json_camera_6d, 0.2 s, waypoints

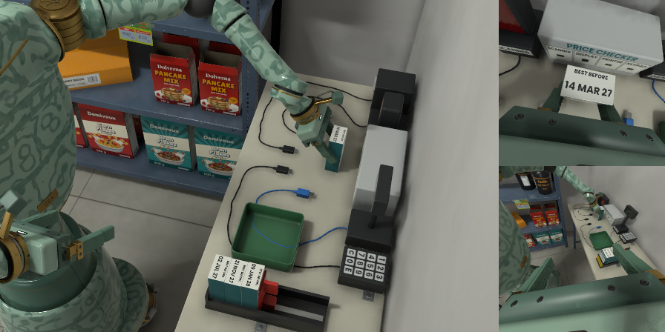R -271 95 904, 48 -22 85, 88 16 -45, 110. L 212 -42 1420, 58 65 50, -31 74 -60, 55. Base. Camera 1124, 0 -63 -77
{"right": {"position": [-0.271, 0.095, 0.904], "rotation": [0.039, -0.962, -0.269, 0.878, 0.162, -0.451], "gripper": 0.110}, "left": {"position": [0.212, -0.042, 1.420], "rotation": [0.756, -0.197, -0.624, -0.307, 0.735, -0.604], "gripper": 0.055}, "base": [0.000, 0.000, 0.000]}

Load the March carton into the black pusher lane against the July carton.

{"right": {"position": [-0.271, 0.095, 0.904], "rotation": [0.039, -0.962, -0.269, 0.878, 0.161, -0.451], "gripper": 0.110}, "left": {"position": [0.211, -0.066, 1.390], "rotation": [0.755, -0.197, -0.625, -0.307, 0.736, -0.603], "gripper": 0.052}, "base": [0.000, 0.000, 0.000]}
